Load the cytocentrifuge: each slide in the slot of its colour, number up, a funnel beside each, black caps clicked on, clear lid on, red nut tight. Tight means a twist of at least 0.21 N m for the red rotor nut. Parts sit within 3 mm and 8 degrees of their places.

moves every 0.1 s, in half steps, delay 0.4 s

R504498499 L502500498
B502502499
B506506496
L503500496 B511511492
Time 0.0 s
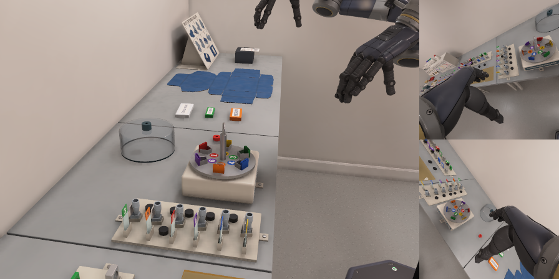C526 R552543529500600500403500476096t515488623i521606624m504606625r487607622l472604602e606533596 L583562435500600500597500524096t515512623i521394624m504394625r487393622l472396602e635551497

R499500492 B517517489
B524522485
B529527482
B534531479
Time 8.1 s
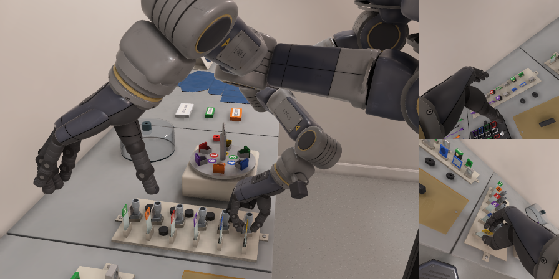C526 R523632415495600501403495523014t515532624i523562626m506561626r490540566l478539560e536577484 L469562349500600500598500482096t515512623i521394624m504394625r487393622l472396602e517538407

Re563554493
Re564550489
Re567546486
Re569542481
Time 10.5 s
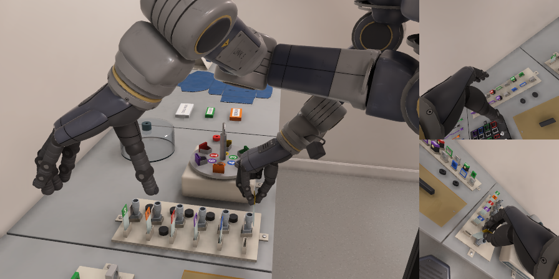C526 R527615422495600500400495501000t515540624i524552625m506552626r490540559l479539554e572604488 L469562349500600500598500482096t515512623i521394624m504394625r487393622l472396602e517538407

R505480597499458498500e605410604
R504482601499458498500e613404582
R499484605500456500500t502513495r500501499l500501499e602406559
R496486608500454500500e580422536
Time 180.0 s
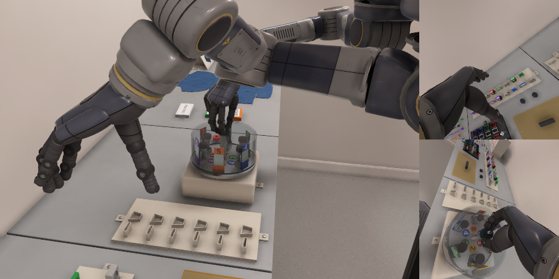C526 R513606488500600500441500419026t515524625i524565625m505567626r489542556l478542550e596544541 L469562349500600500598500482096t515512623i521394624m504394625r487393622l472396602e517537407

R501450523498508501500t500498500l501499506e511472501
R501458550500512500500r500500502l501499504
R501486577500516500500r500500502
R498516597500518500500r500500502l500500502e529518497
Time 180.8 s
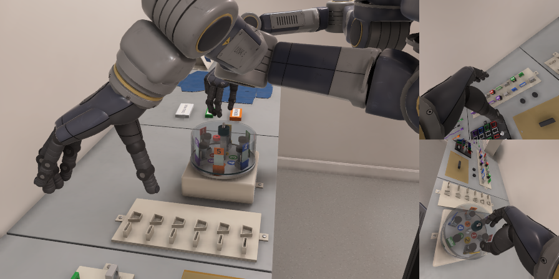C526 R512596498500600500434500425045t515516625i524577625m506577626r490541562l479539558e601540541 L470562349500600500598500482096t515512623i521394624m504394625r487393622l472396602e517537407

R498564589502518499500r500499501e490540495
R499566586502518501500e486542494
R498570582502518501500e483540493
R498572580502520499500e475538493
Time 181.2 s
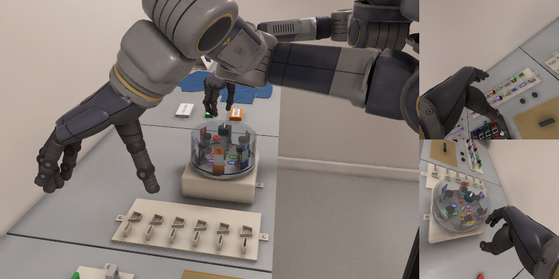C526 R511607521500600499425499434045t515516625i524577625m506577626r490541565l478539559e605546540 L469562350500600500598500482096t515512623i521394624m504394625r487393622l472396602e517538407

R498576576500520500500e468542491
R498574570501518502500e465542488
R501566550502514501500
R503554529502510499500
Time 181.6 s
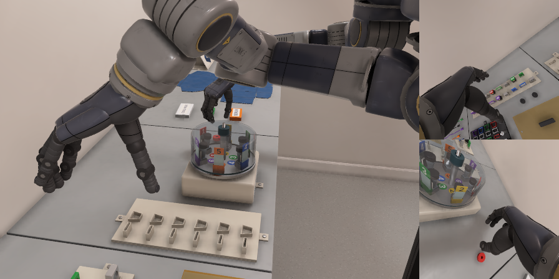C526 R510622541500600499416500445045t515516625i524577625m506577626r490540566l478539559e603555539 L470561349500600500598500482096t515512623i521394624m504394625r487393622l472396602e517537407

R501530510
hold
R501496498502500501500
hold
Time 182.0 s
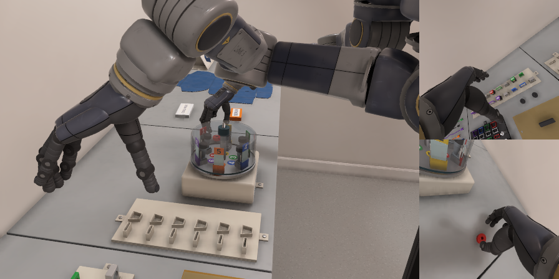C526 R509638556500600499410499457045t515516625i524577625m506577626r490540566l478539559e597564536 L469561349500600500598500482096t515512623i521394624m504394625r487393622l472396602e517537407

hold
hold
hold
hold
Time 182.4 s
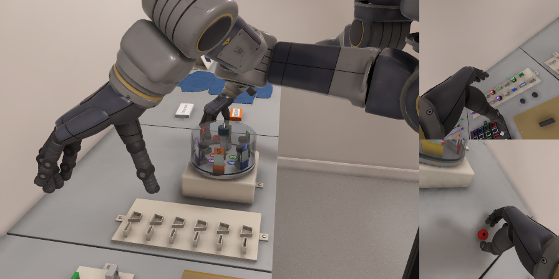C526 R509642557500600500409500459045t515516625i524577625m506577626r490540566l478539559e595566535 L469562349500600500598500482096t515512623i521394624m504394625r487393622l472396602e517537407

R501496498
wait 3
R501510498t500506500i500495500m500494500
R503520497
R503520495i500495500m500494500
R501514498t500505500i500495500m500494500
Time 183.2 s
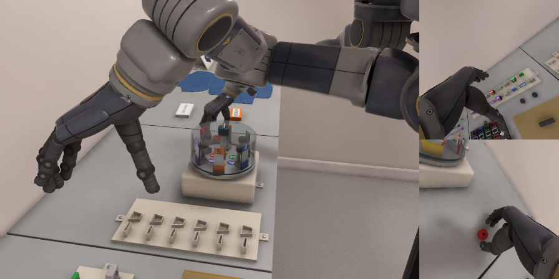C526 R509642557500600500409500459045t515516625i524577625m506577626r490540566l478539559e595566535 L470562349500600500598500482096t515512623i521394624m504394625r487393622l472396602e517537407

Rt500504500i500495500m500494500
Rt500505500i500495500m500494500
Rt500505500i500495500m500494500
Rt500501500i500495500m500499500
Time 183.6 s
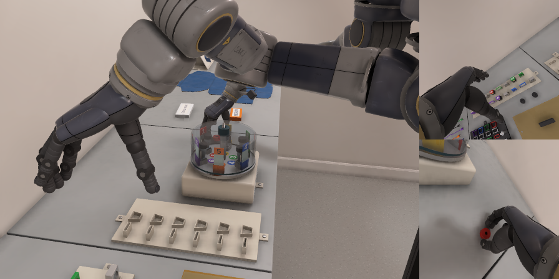C526 R509646557500600500409500459035t515522625i524572625m506571626r490540566l478539559e594568534 L469562349500600500598500482096t515512623i521394624m504394625r487393622l472396602e517537407

Ri500495500
Rt501507498i499498499m500496498
Rt501514496i499497498m500493497r500501498l501500498
R503496497t502516496i499496498m500492497r500500497
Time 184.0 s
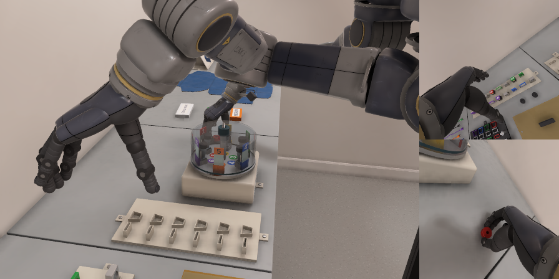C526 R509647557500600500409500459025t515526625i524566625m506565626r490540566l478539559e594569534 L470562349500600500598500482096t515512623i521394624m504394625r487393622l472396602e517537407

R503482497500496500500t501514497i499494499l501501497
R503464495500490500500i499494499r500500497
R500442485500478500500r500500497l501500498e496468514
R501426475500466500500i499493498l500500498e493458517
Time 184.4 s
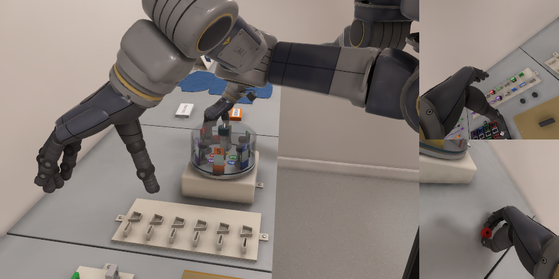C526 R509647557500600500409500459023t515526624i524565625m506564626r490540565l478539559e594569534 L469562349500600500598500482096t515512623i521394624m504394625r487393622l472396602e517537407

R503416455500454500500t500514496r500500497l500500498e492456515
R504410438500448500500t500516496m499491497l500500498e491456513
R502414426500446500500i499492498r500501497l500501498e489456512
R502420418500446500500t501518495m500490497l500501498
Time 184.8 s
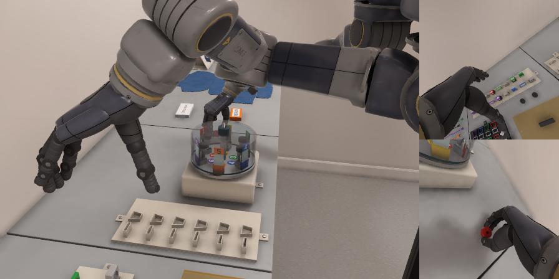C526 R509640556500600500413500451022t516527625i524565626m506564626r490540562l479540556e594565536 L470562349500600500598500482096t515512623i521394624m504394625r487393622l472396602e517537407

R504426411498446499500m500490496r500501498l500501498
R503430409498446499500r500501499
R503436407500446500500l500501499e470466503
R504440403500446500500e463466501
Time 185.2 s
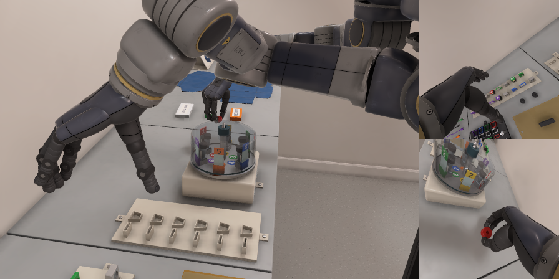C526 R510621544500600500437500422022t515527624i524565625m506564626r490540559l478540553e594555539 L470562349500600500598500482096t515512623i521394624m504394625r487393622l472396602e517537407

R505444400499446498500r500501499e455472497
R502448397498448499500e446476494
R502454397498448501500e443480490
R504464398500448500500e437486486
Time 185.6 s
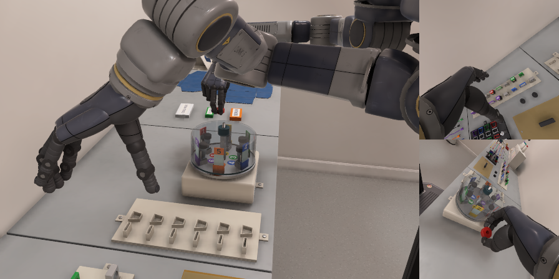C526 R510606525500600500474500404022t515527625i524564625m506564626r490541557l478541551e589548540 L469562349500600500598500482096t515512623i521394624m504394625r487393622l472396602e517538407

R504480411500456500500e443494484
R504498430498466501500e454500485
R504516459498478501500
R502526487500490500500
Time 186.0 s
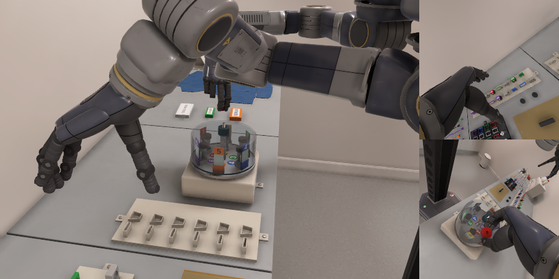C526 R511595503500600500514500401022t515527625i524564625m506564626r490542556l478542551e579542539 L469562349500600500598500482096t515512623i521394624m504394625r487393622l472396602e517537407

R501518497
R502506499
hold
hold
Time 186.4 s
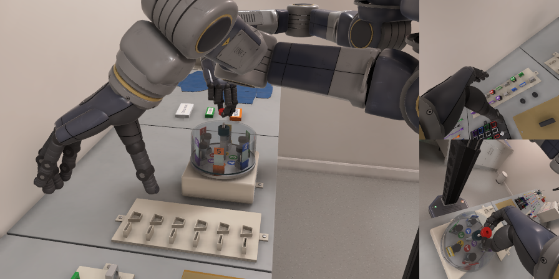C526 R512594488500600500540500408022t515527625i524564625m506564626r490542556l478542551e570542536 L469562349500600500598500482096t515512623i521394624m504394625r487393622l472396602e517537407

hold
hold
hold
R504500499
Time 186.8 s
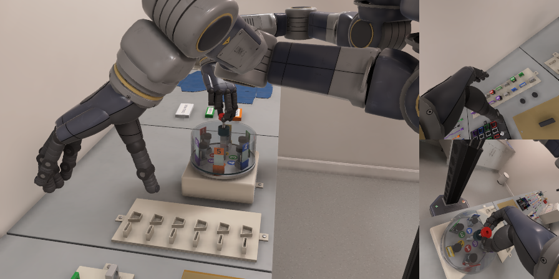C526 R512597488500600500541500409022t515527625i524564625m506564626r490542556l478542551e569543535 L470561349500600500598500482096t515512623i521394624m504394625r487393622l472396602e517537407

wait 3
R499502498499500498500
R498508499499500496500
R499512498499500496500
R501512498
R502510499
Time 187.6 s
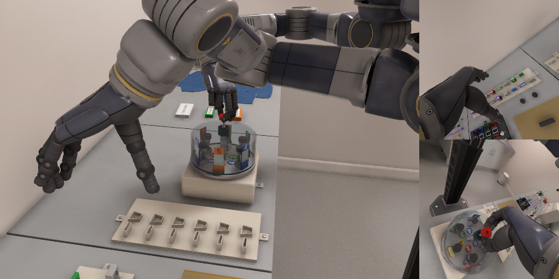C526 R512597488500600500541500409022t515527625i524564625m506564626r490542556l478542551e569543536 L469562349500600500598500482096t515512623i521394624m504394625r487393622l472396602e517537407

R502510499500502500500
R501506497500514500500
R501502497503532501500e524498509
R502502499501558502500
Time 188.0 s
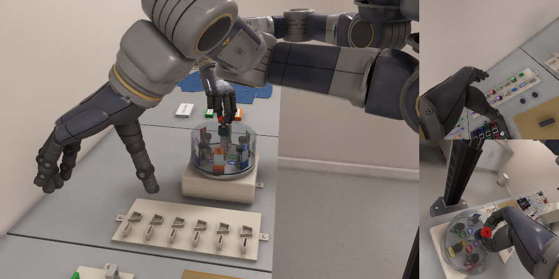C526 R512599488502600499541498409022t515527625i524564625m506564626r490542556l478542551e568545535 L469562349500600500598500482096t515512623i521394624m504394625r487393622l472396602e517537407

R500502500500580500500e575506521
R502502499500596500500
R503502501500606500500e595486515
R502502499500606500500
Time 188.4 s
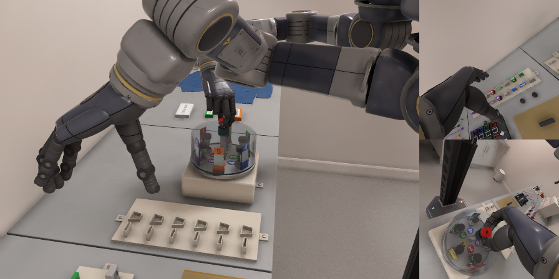C526 R512601488502600500530499405022t515527624i525565626m506563625r490542556l478542551e571546536 L470561349500600500598500482096t515512623i521394624m504394625r487393622l472396602e517537407

R502502499501600502500e569444506
R502502499501584502500e540424502
R502502499500568500500
R502502499498554501500i498492497m500491497r499501500
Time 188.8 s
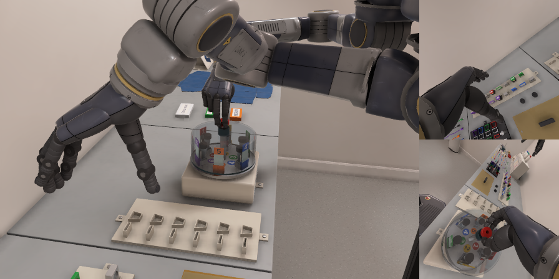C526 R512601488502600498463499407021t515527624i525564625m506563625r490542556l478542551e590545540 L470561349500600500598500482096t515512623i521394624m504394625r487393622l472396602e517537407

R502502499499530502500e494462495
R502500499500510500500
hold
hold
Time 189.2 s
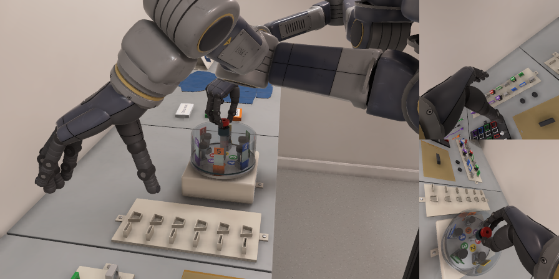C526 R512601488501600498415500447021t515527624i525564625m506563625r490542556l478542551e599531541 L470562349500600500598500482096t515512623i521394624m504394625r487393622l472396602e517538407

R504500501t500512497i499495499m500494498
R508500504t500503500i500499500m500499500
R511500524502496499500t500499500i500501500m500501500
R515500543504490499500t500497500i500502500m500502500
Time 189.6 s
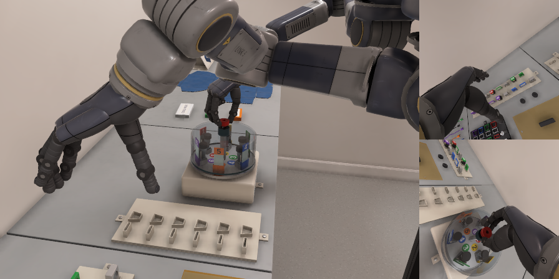C526 R512601488500600498409499459022t515527624i524564625m507563626r489543556l478542551e598525540 L470562349500600500598500482096t515512623i521394624m504394625r487393622l472396602e517537407

R517500543504488499500t500495500i499499499m500502499
R520500531502486499500t500494500i498496499m500507500r500500501l500500501
R527502519502486499500t500495500i498495498m500508500r501498503l501498503
R533502505502486499500m500506500r500498506l501497504
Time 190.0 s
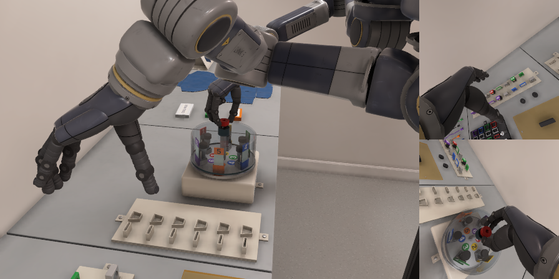C526 R512601490500600498409499458024t515528625i525569626m507566626r489543556l478542551e600526540 L469562349500600500598500482096t515512623i521394624m504394625r487393622l472396602e517537407

R535500485499486498500i500495499r500499504l500499504e516508497
R536498466499484498500l500500502e512502498
R531496453500484500500r500500502l500500502e504500499
R520498450500484500500i502504501m500501500e492498502
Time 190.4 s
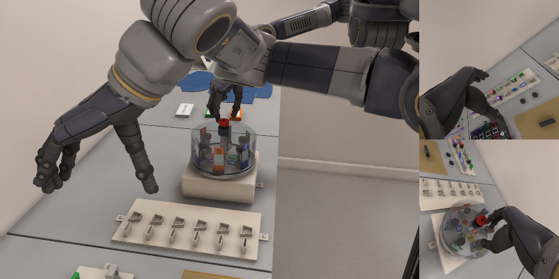C526 R515601498500600500414500450037t515522625i523577626m507571626r490542557l478542552e607531540 L469562350500600500598500482096t515512623i521394624m504394625r487393622l472396602e517537407

R506504452499484498500i501503501r500500502l501500502
R491506465499484498500i500501500m501510503r500500502
R480506481499486498500m501512504r500500502l501500502
R474504496499486498500m501514504r500500502
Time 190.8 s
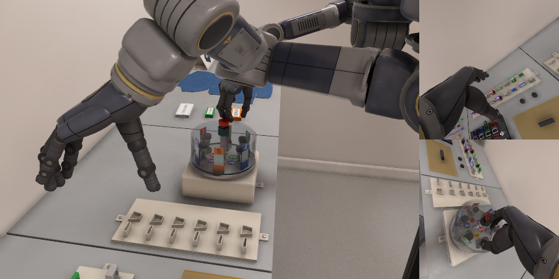C526 R522600495499600501418500442034t515520625i523571625m505568624r490541562l478540556e611531540 L470561350500600500598500482096t515512623i521394624m504394625r487393622l472396602e517537407

R467504514499486498500m500513503
R461502529500488500500r500499501l500499501
R463500536502488501500
R472498538502488501500m499497500
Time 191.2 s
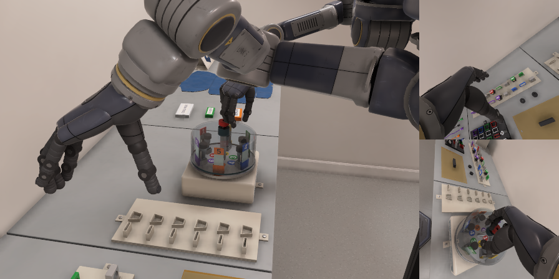C526 R521600487499600500425499433035t515520625i524573625m507568623r490541564l479540558e606533541 L470561349500600500598500482096t515512623i521394624m504394625r487393622l472396602e517537407

R486498536502488499500m499494499e484508501
R501500529500488500500i499492500m500493499e494506500
R513500523500488500500i499491500m500495499
R526500515500486500500i499490500
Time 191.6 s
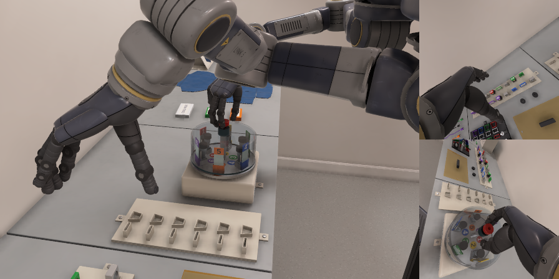C526 R513601491500600499433500426044t515520625i525578625m507581627r490540566l478539560e600538541 L469562349500600500598500482096t515512623i521394624m504394625r487393622l472396602e517537407

R538500501500486500500i500489499
R545498484500486500500
R545498469500484500500
R536500462501484497500i501503500
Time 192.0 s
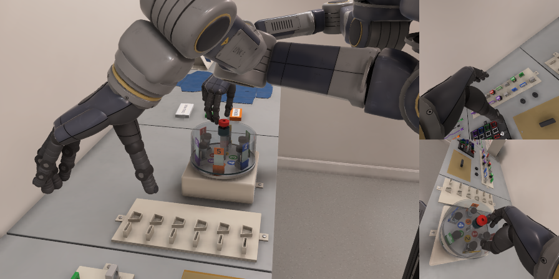C526 R511601498500600500439500420041t515520625i523579626m506574626r490540566l478539560e599540541 L469562349500600500598500482096t515512623i521394624m504394625r487393622l472396602e517537407

R521502458501484497500i501505500m501506502e488498502
R503504463501484497500i501505500m502511503e471498503
R489506472499484498500m501513504e463502503
R476506484499486498500m501515504
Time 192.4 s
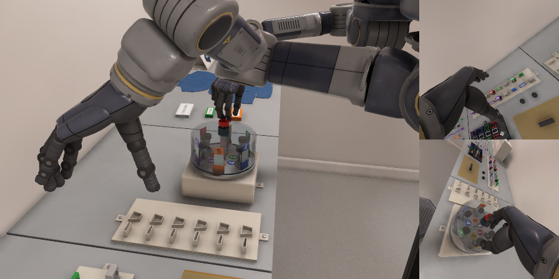C526 R518601498499600500447499415033t515520625i523567625m505568624r490540566l478539560e604541541 L470561350500600500598500482096t515512623i521394624m504394625r487393622l472396602e517537407

R461504497500488500500m500514504
R450500509501488502500m499509502
R451500519502488499500m498501500
R459500523502488499500m499497500e451500496
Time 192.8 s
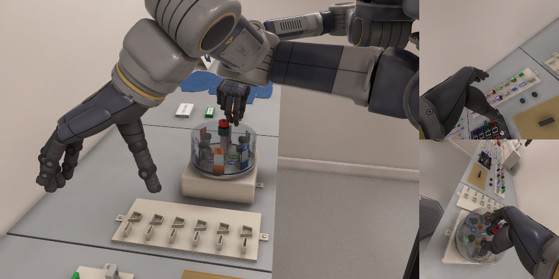C526 R521601491500600500457500410034t515520625i524573625m507567623r490540566l478539560e601541541 L470561349500600500598500482096t515512623i521394624m504394625r487393622l472396602e517537407

R474500525501488502500i498495500m499493499e465500496
R491500524501488502500i498492500
R505498524500488500500i498491500m500495499
R516498524502486499500i499490499
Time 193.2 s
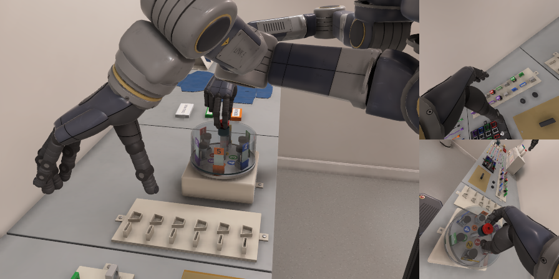C526 R512602491501600499466500406045t515520625i526578625m507581627r490540566l478539560e590543541 L469562349500600500598500482096t515512623i521394624m504394625r487393622l472396602e517538407

R532500515502486499500i500489499
R547500502500486500500i501493499
R553500490500484500500e524496503
R548500479502484499500i501502500
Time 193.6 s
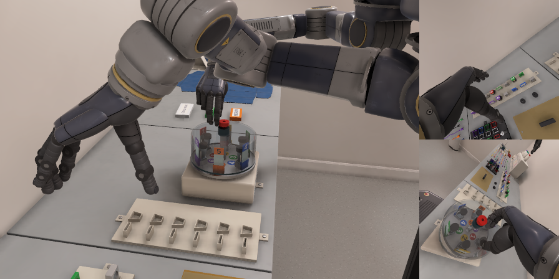C526 R508602496500600499475499403042t515520625i523579626m506574626r490540566l478539560e586544540 L469562349500600500598500482096t515512623i521394624m504394625r487393622l472396602e517537407

R536504468501484497500i501505500m501506501
R517506466501484497500i501505501m502511503
R499506469501486497500i501504501m502513504
R484504474499486498500m501515504
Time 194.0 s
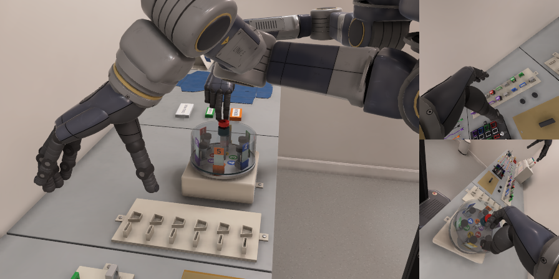C526 R514601499499600500484499401033t515520625i523567625m505568624r490540566l478539560e591544541 L469561350500600500598500482096t515512623i521394624m504394625r487393622l472396602e517537407

R465504482500486500500i500501500m500514504
R451502490501488502500m500510502
R445502498502488499500m498502501e435498486
R449500503502488499500m498497499e439492485
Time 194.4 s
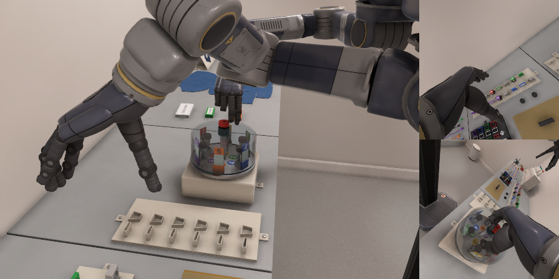C526 R519601494500600500494500400034t515520625i524572626m507567623r490540566l478539560e590544541 L470561349500600500598500482096t515512623i521394624m504394625r487393622l472396602e517537407

R459500510502488501500i498494499m499493499e454494487
R478500517501488502500i498492499m500493498e470498490
R496498522501488502500i499493499m500495499
R509498522500488500500
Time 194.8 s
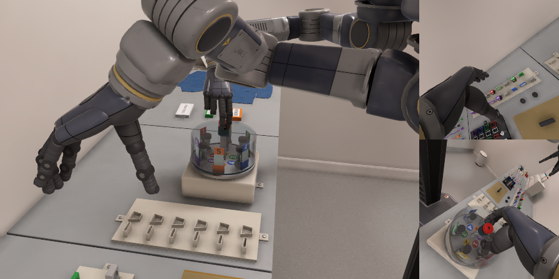C526 R510602491501600499505499400045t515520625i525579626m508582627r490540566l478539560e578545538 L469562349500600500598500482096t515512623i521394624m504394625r487393622l472396602e517537407

R525498521500486500500i500498500
R543500518500486500500
R553500509502486499500i502504501
R556500497502486499500i502506501e528496508
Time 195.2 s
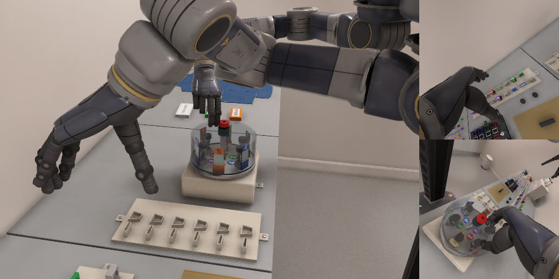C526 R504602495500600500514500401039t515520625i523573625m507575625r490540566l478539560e571544536 L469562349500600500598500482096t515512623i521394624m504394625r487393622l472396602e517537407

R548506485501484498500e514494504
R532506475499484498500m502510503
R510504470500486500500m501512504
R491502471502486499500
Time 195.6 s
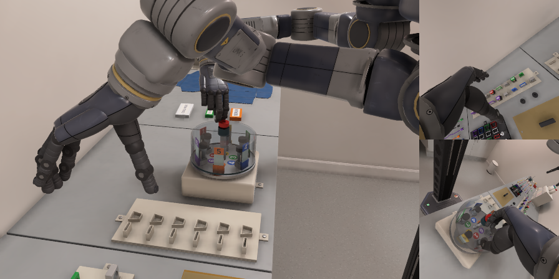C526 R510601499499600500523500403034t515520625i523570625m505568624r490540566l478539560e575544538 L469562349500600500598500482096t515512623i521394624m504394625r487393622l472396602e517537407

R472500471502486499500m500502501
R461498470500488500500m499500500
R474498468m498497499
R496500472m498493498
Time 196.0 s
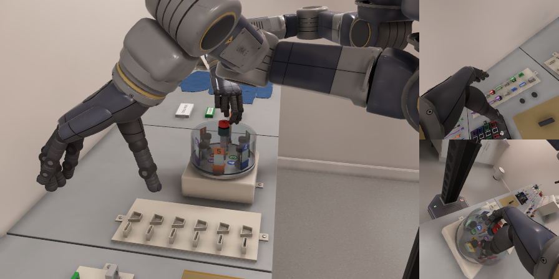C526 R517602496500600499533499406038t515520625i524573625m507574625r490540566l478539560e577544538 L470561350500600500598500482096t515512623i521394624m504394625r487393622l472396602e517537407

R505500482
R506498492
hold
hold
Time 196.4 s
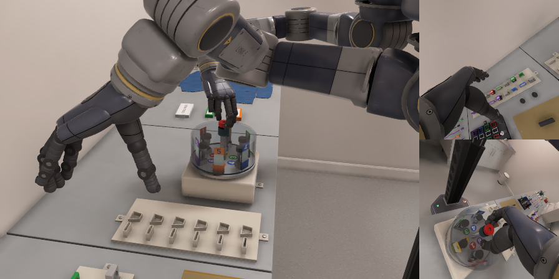C526 R512602490501600500541499409040t515520625i524574626m507577626r490540566l478539560e569544535 L470561349500600500598500482096t515512623i521394624m504394625r487393622l472396602e517537407

Rt500504500i500496500m500496500
R501498498t500505500i500495500m500495500
Rt500505500i500495500m500495500
R502498499t500505500i500495500m500495500
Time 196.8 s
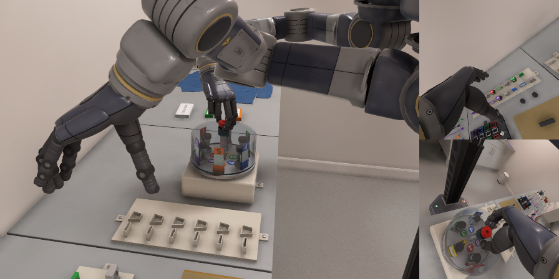C526 R512602488500600500541500409038t515520625i524573625m506574625r490540566l478539560e569545535 L470561349500600500598500482096t515512623i521394624m504394625r487393622l472396602e517537407

Rt500505500i500495500m500495500
Rt500505500i500495500m500495500
Rt501506498i499496499m500498499
Rt502519494i498490497m500492496r500501498l501501498
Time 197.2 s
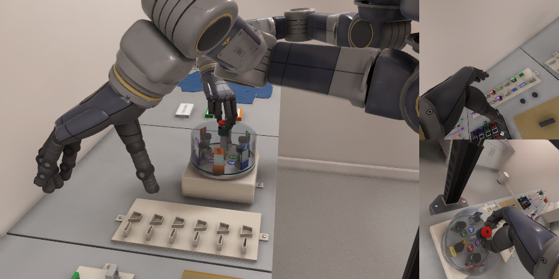C526 R512602488500600500541500409030t515524625i524569625m506569625r490540566l478539560e569545535 L469562349500600500598500482096t515512623i521394624m504394625r487393622l472396602e517537407

Rt503531487i497485494m499486493r500500497
Rt504534486i497482494m499485493r500500497l501500497
Ri497481493m499484493r500500497l501500497
Rr500500497
Rr500500497l500500498
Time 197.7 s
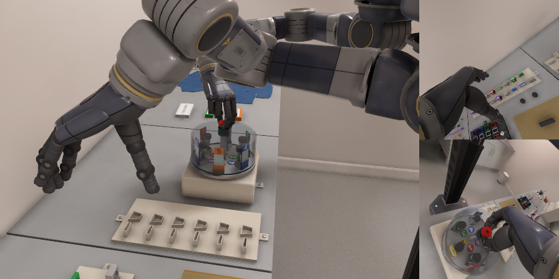C526 R512602488500600500541500409022t515528624i524566626m506565625r490541565l479539559e569545535 L469562349500600500598500482096t515512623i521394624m504394625r487393622l472396602e517537407

R501498497501508502500t503533486m500485494r500500497l500500498e505494503
R501498497501520502500e514494506
R501498497500536500500r500501497l500501498
R501498497500550500500
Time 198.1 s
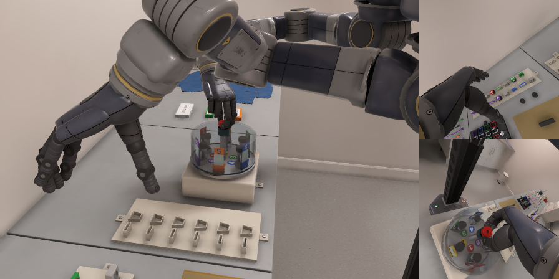C526 R512602488500600500541499409021t515529624i523566625m505564624r490540561l479539555e569545535 L469562349500600500598500482096t515512623i521394624m504394625r487393622l472396602e517537407

R501498497500558500500e555502515
R499498498501560502500t509533486i498483494m500484493r500501499l500501498
R497498499501558502500
R497498499500558500500e549490508
